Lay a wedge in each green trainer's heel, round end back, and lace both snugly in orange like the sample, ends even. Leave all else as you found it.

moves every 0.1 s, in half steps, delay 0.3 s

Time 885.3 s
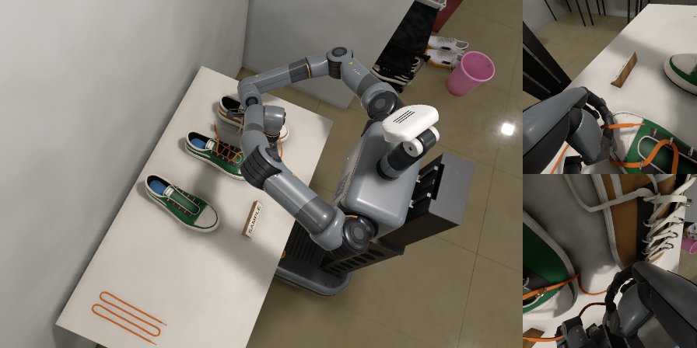C569 R542841401527542413540577550000t517539608i524550610m506545564r486543556e601787462 L531840387455589507448467579000t517461607i524450608m506455564r486457556e529734344

R493504498517498506500 L490520495497524510500e498516505
R490506497 L489520494497526510500e495520504
L492514497498518507500e496514501
R498502501 L497506499500508504500e498508501
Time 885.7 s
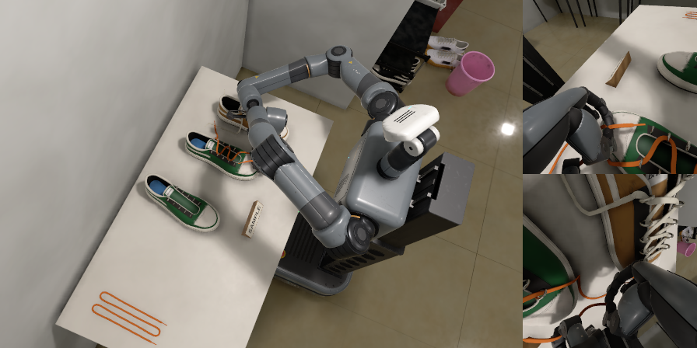C569 R542842401527551418537573557000t517539608i524550610m506545564r486543556e599785462 L529843387452587511458466584000t517461607i524450608m506455564r486457556e533732347

hold
hold
hold
hold
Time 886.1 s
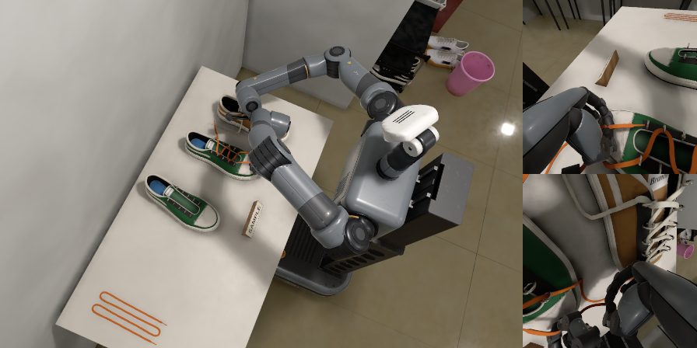C569 R541842401527551418537573558000t517539608i524550610m506545564r486543556e599786462 L528845387450585515467465588000t517461607i524450608m506455564r486457556e532734348

hold
hold
R498498501492498497500 L496500500
R494496500484496493500 L489502500e487510490
R490496502483496494500 L487504499e485514489
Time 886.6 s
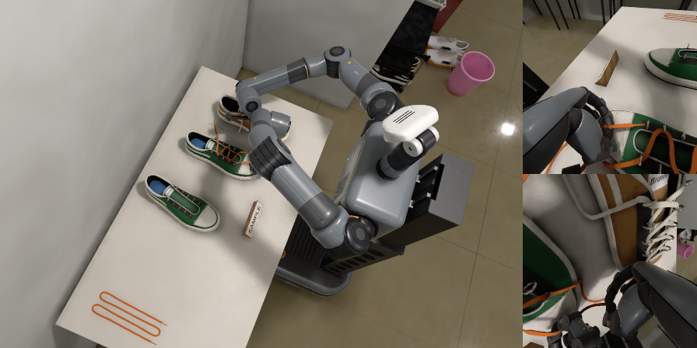C569 R541842401527551418537573557000t517539608i524550610m506545564r486543556e599786462 L528845387450585515467465588000t517461607i524450608m506455564r486457556e532734348

R490498502483496494500 L489502498499498498500e485516489
R491496504482494492500 L490498502497490493500e478526483
R492496501480494493500 L493496505494478485500e472540479
R490496502481494495500 L495496508495472481500e475542480
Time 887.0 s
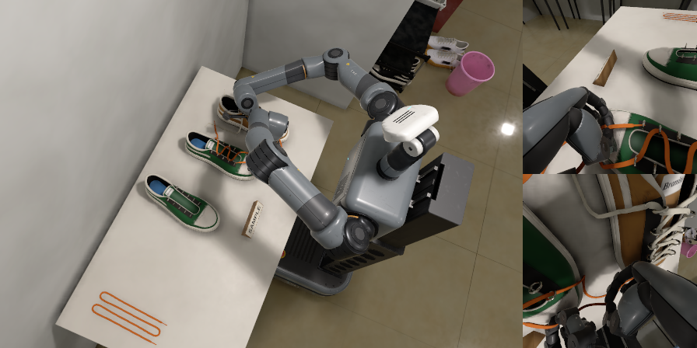C569 R539841401531540414539577550000t517539608i524550610m506545564r486543556e597788460 L526845387450586515466466588000t517461607i524450608m506455564r486457556e529736346

R492496501483496494500 L497498508494470479500e486536491
R492496501485496495500 L497496508493468477500
R492498501490496497500e484496493 L497496510495470476500
R492498501495498498500e487488499 L494496507505474481500
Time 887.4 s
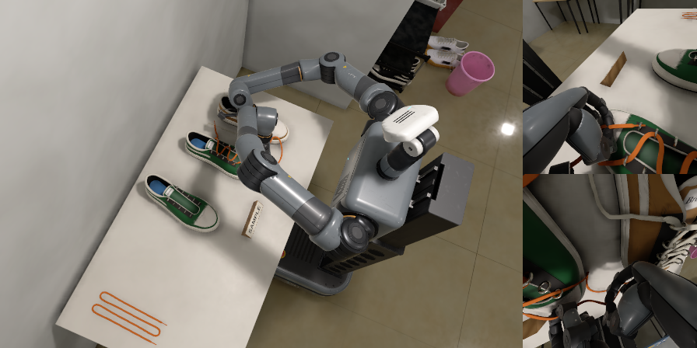C569 R537840401537524410541582539000t517539608i524550610m506545564r486543556e594790458 L525845388463593500443477579000t517461607i524450608m506455564r486457556e524745342

R492500501e489488500 L487496501520478486500
R494500500 L487494499530480488500
R491498499 L486494497532480488500
R494500500 L486496497527482492500
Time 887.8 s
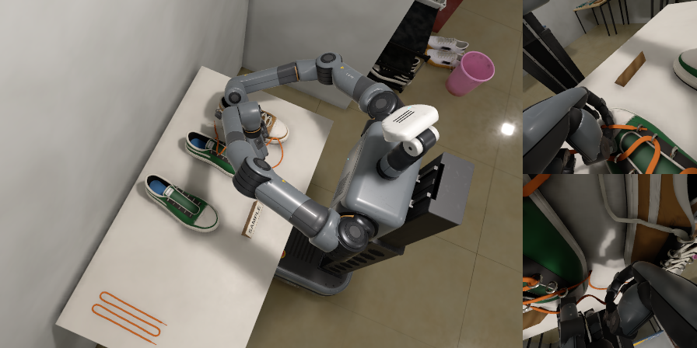C569 R536840402539520410542583537000t517539608i524550610m506545564r486543556e591789457 L524844389475597500428482567000t517461607i524450608m506455564r486457556e520749336

R492502501 L484496498519484495500
R493502503 L484494498511484496500
R494500502 L483494496504486499500
L490496497500492500500
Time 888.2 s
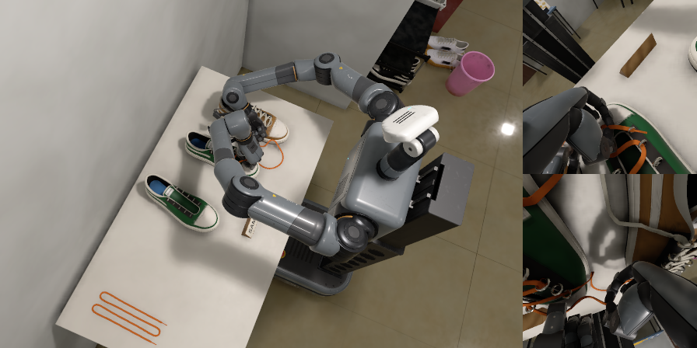C569 R534840402539521410542583537000t517539608i524550610m506545564r486543556e590788456 L521843389480597516418475552000t517461607i524450608m506455564r486457556e515748324

hold
R500500500
hold
Ri500495496
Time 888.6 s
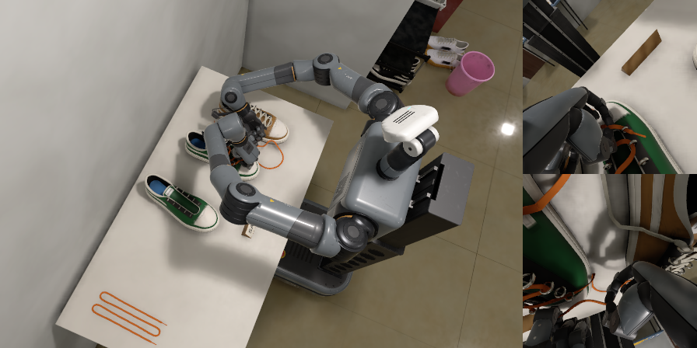C569 R533840402539520410542583537000t517539608i524550610m506545564r486543556e589788456 L518842388480597516415475546000t517461607i524450608m506455564r486457556e514748321

R497502497t501503498i500499497m500500502r500499502
R495504498t500497499i500505499m500500506r500499505
R494498500t500494500i501509500m500499510r500497508
R495488504t500493501i501509501m500499508r500498507
R494474511m500500505r500499506e495478508
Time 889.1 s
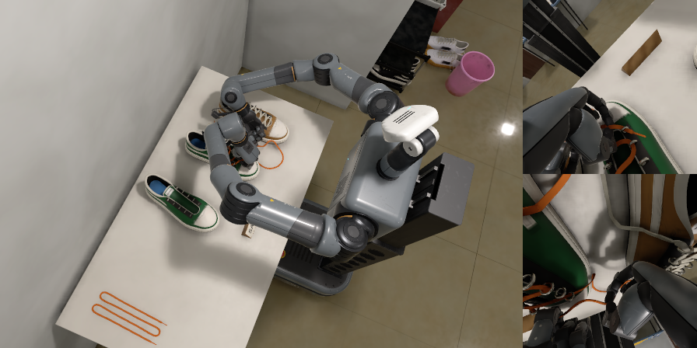C569 R533840402539521410542583537000t517539607i524551609m506545565r486543557e589789455 L519842388480597516415475546000t517461607i524450608m506455564r486457556e514748321

R493466516t500498500m500500502e494466513
R494476511
Rm500500501
Ri500500499
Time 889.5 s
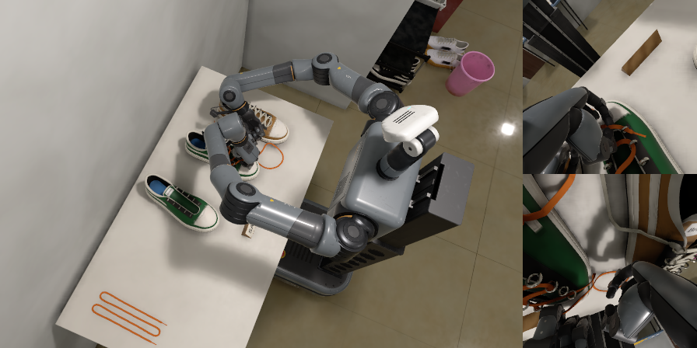C569 R531836403539521410542583537003t517533608i525560609m506544574r487540566e587784457 L519842388480597516415475546000t517461607i524450608m506455564r486457556e514748321

hold
Rt500503500i500496499 Li500504498
Rt500505500i499495500 Lt501498499i500501499m500501502r500501502
Lt500503500i500494500m500500506r500501505
Rt500504500i500495500 Lt500506500i501490500m500501510r500503507
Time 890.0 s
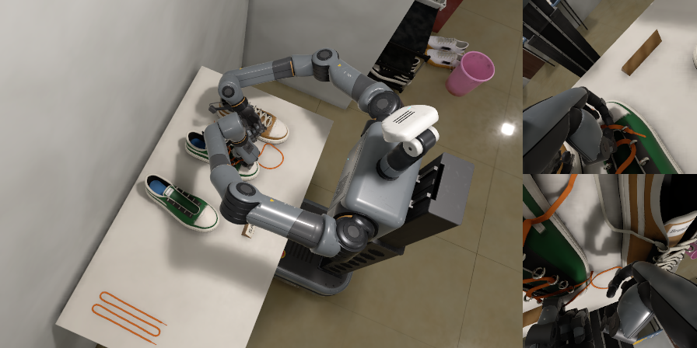C569 R531834404539521410542583537001t517533607i525559609m506544575r487541567e587784457 L519842388480597516415475546000t517461607i524450608m506455564r486457556e514748321

Rt500503500i499495500 Lt500507500i501490501m500500509r500502507
Rt500503500 Lr500500506
Rt500503500i500497500 Lm500500502r500500504
Rt500504500
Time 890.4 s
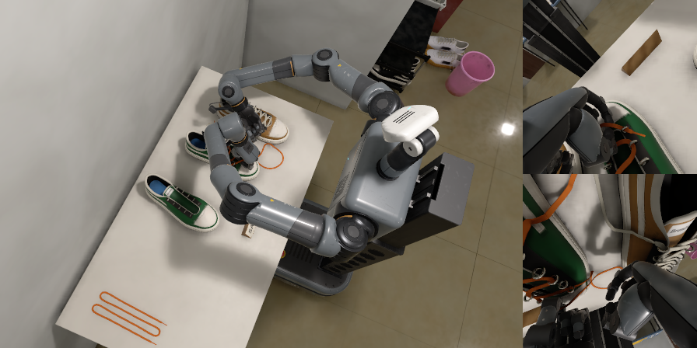C569 R531834404539521410542583537000t517538608i525553609m506544575r487541567e587784457 L518842388480597516415475546000t517465607i525442608m506456573r487460563e514748321

R499498498501498504500t501501499i500497499m500500499r500500499 L499498498
R495496493511484524500t501502498m500500497r500500497 L497480497502500499500
R490494487520468546500i500496498 L492462497506498498500
R491492482524460555500t500502499m500500497r500500497 L480462488520498490500
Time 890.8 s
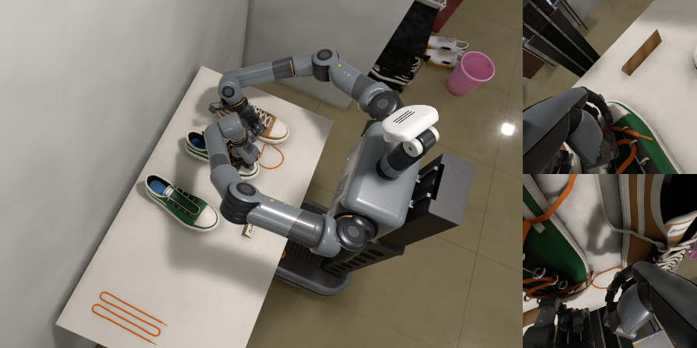C569 R531834404539521410541583537000t517540608i524552609m506544575r487541567e587783457 L518842388480597516415475546004t517468607i525439609m506456575r487460567e514748321

R492492479525460554500m500500497r500500497 L471474479532500483500
R490494480526460556500i500498499 L465482475539500479500
R490494480524460557500m500500498 L463484476542498475500
R493494481524460555500 L463486478542498475500
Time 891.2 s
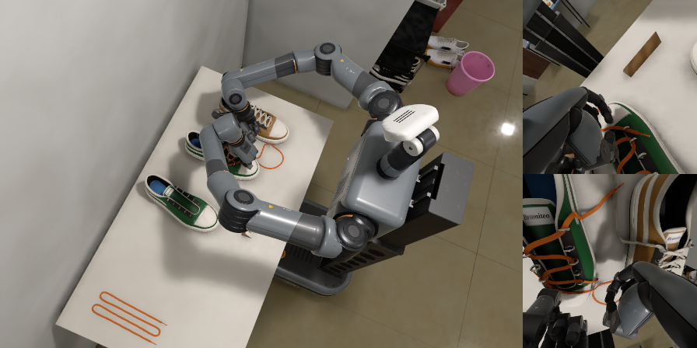C569 R529834401547556432490580559000t517539607i524550609m506544570r487541562e588776460 L514834386488594532412475541004t517468607i525439609m506456575r487460567e512746310

R495496482524460555500 L469486480539500479500
R495498481524462555500r500501500 L480492486525500488500
R491502476524462555500
R484508474524460557500
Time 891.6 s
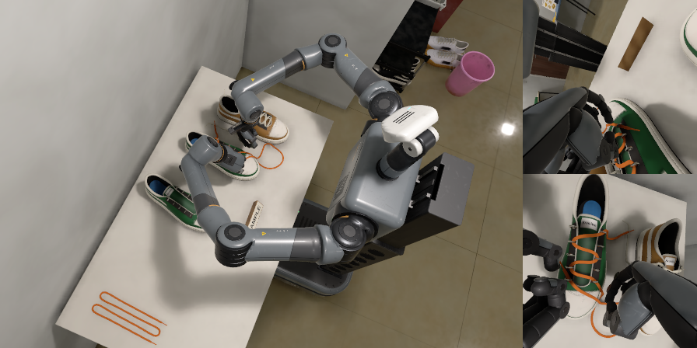C569 R527834398537581455447558561000t517539607i524550609m506544569r487541561e590770463 L507831383502583556408479534004t517468607i525439609m506456575r487460567e511754292

R479514474524460555500
R478516470523462553500
R480518471521466550500
R486526482514478531500
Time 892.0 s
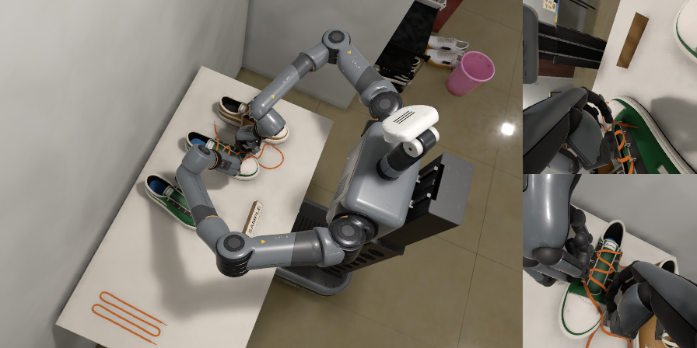C569 R522836394509597479414518547000t517539607i524550609m506544569r487541561e592768464 L507830382503581559408479533004t517468607i525439609m506456575r487460567e511755290

R492534495505492513500
R489528504
R484516508i500499499
R482504509i500498498
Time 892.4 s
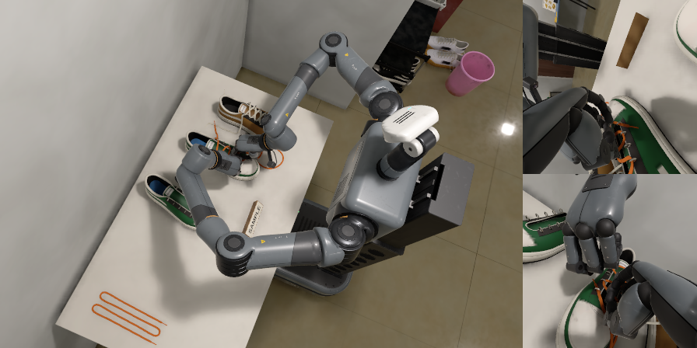C569 R518842390487599489406491532000t517539607i524550609m506544569r487541561e591771463 L507831382503581559408479533004t517468607i525439609m506456575r487460567e511755290

R483500511t501505498i500496497m500500498r500500498
R487502510m500500497
Rr500500497
Rm500500497r500501497
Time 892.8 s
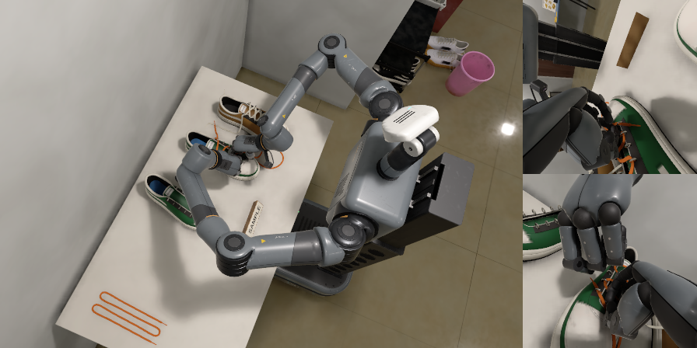C569 R515843392487599489406491532000t517539607i524550608m506544569r487542561e590772463 L507830382503581559408479533004t517468607i525439609m506456575r487460567e511755290

L502498499
Rm500501498
hold
Rm500501499r500500499
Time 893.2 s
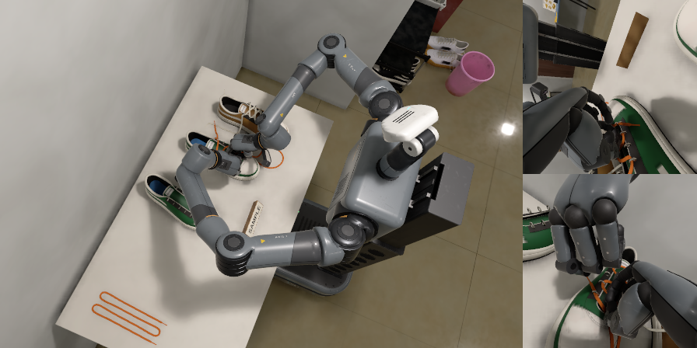C569 R514844392487599489406491532000t517540607i524550608m506544565r486542557e590772463 L507830382503581559408479533004t517468607i525439609m506456575r487460567e511755290

hold
hold
L499518496503502501500
L496536491505504502500
L496542489507504502500
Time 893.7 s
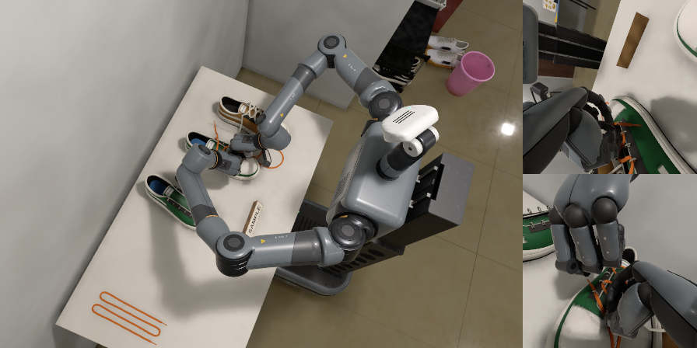C569 R514844392487599489406491532000t517540607i524550608m506545564r486542556e590772463 L507830382503581559408479533004t517468607i525439609m506456575r487460567e511755290

L495540491507504502500
L499536496
L501528504503502501500
L500522511
